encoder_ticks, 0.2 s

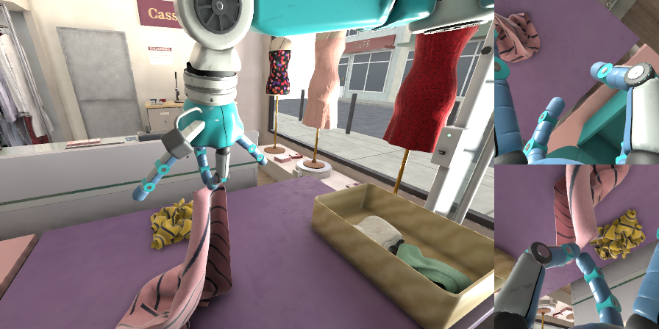R joints 82 43 -79 109 76 -81 75, 446 -111 1077, 21 1 -98, 97 15 21, 0, tips 0 -5 122, 96 0 108, 0 9 122, -96 0 108. L joints 38 77 -40 139 89 -75 56, 301 243 1080, 1 -33 -94, -99 16 -7, 40, tips 0 27 123, 90 0 114, 0 -27 123, -92 0 112. Torso joints 590. Base. Head -25 22. Camera 160 -39 1222, 84 -39 -38, -42 -91 0
2985,2534,1150,3285,2911,1132,2906,0,0,-5,122,96,0,108,0,9,122,-96,0,108,2479,2923,1595,3624,3065,1196,2689,40,0,27,123,90,0,114,0,-27,123,-92,0,112,590,0,0,2048,1764,2299

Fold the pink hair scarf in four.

2956,2558,1141,3281,2908,1148,2874,0,0,2,117,97,0,109,0,-2,117,-97,0,108,2479,2923,1595,3624,3065,1195,2689,40,0,27,123,94,0,110,0,-26,123,-96,0,109,590,0,0,2048,1764,2299
